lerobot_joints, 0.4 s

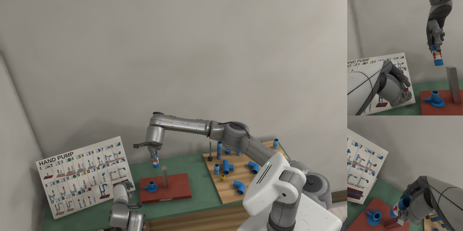R joints 83 26 -60 59 -136 89 -105, 790 -57 244, -1 0 -100, 86 -51 -1, 25, tips 15 30 134, 26 71 136, 7 71 135, -11 46 60. L joints 30 29 -33 93 25 -27 45, 766 104 139, 37 -58 -72, -86 9 -51, 12, tips 16 -37 134, 26 -64 135, 6 -65 135, -11 -44 71. Torso joints 722. Base. Camera -209 504 1300, 67 -46 -58, -60 -80 -6
{"right_j1.pos": 83.0, "right_j2.pos": 26.2, "right_j3.pos": -59.7, "right_j4.pos": 58.6, "right_j5.pos": -135.5, "right_j6.pos": 89.4, "right_j7.pos": -104.8, "right_grip.pos": 24, "right_thumb_x.pos": 15.2, "right_thumb_y.pos": 29.8, "right_thumb_z.pos": 134.1, "right_index_x.pos": 25.9, "right_index_y.pos": 70.8, "right_index_z.pos": 135.8, "right_middle_x.pos": 6.7, "right_middle_y.pos": 70.9, "right_middle_z.pos": 134.9, "right_ring_x.pos": -10.7, "right_ring_y.pos": 46.3, "right_ring_z.pos": 59.9, "left_j1.pos": 30.5, "left_j2.pos": 28.9, "left_j3.pos": -33.3, "left_j4.pos": 92.5, "left_j5.pos": 25.5, "left_j6.pos": -27.5, "left_j7.pos": 44.9, "left_grip.pos": 11, "left_thumb_x.pos": 16.3, "left_thumb_y.pos": -36.6, "left_thumb_z.pos": 134.1, "left_index_x.pos": 25.5, "left_index_y.pos": -64.3, "left_index_z.pos": 135.5, "left_middle_x.pos": 6.4, "left_middle_y.pos": -65.0, "left_middle_z.pos": 135.2, "left_ring_x.pos": -10.7, "left_ring_y.pos": -43.7, "left_ring_z.pos": 71.0, "t1.pos": 721.7, "forward.pos": 0.0, "left.pos": 0.0, "turn_left.pos": 0.0}

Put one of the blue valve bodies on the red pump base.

{"right_j1.pos": 79.8, "right_j2.pos": 18.7, "right_j3.pos": -62.6, "right_j4.pos": 49.1, "right_j5.pos": -139.2, "right_j6.pos": 81.4, "right_j7.pos": -102.8, "right_grip.pos": 10, "right_thumb_x.pos": 17.1, "right_thumb_y.pos": 52.8, "right_thumb_z.pos": 127.1, "right_index_x.pos": 23.7, "right_index_y.pos": 57.7, "right_index_z.pos": 131.9, "right_middle_x.pos": 6.4, "right_middle_y.pos": 61.1, "right_middle_z.pos": 130.9, "right_ring_x.pos": -10.7, "right_ring_y.pos": 45.5, "right_ring_z.pos": 60.6, "left_j1.pos": 30.5, "left_j2.pos": 28.9, "left_j3.pos": -33.3, "left_j4.pos": 92.6, "left_j5.pos": 25.5, "left_j6.pos": -27.5, "left_j7.pos": 45.0, "left_grip.pos": 12, "left_thumb_x.pos": 16.1, "left_thumb_y.pos": -36.4, "left_thumb_z.pos": 134.1, "left_index_x.pos": 25.5, "left_index_y.pos": -64.5, "left_index_z.pos": 135.5, "left_middle_x.pos": 6.4, "left_middle_y.pos": -65.1, "left_middle_z.pos": 135.3, "left_ring_x.pos": -10.7, "left_ring_y.pos": -43.6, "left_ring_z.pos": 70.3, "t1.pos": 721.5, "forward.pos": 0.0, "left.pos": 0.0, "turn_left.pos": 0.0}
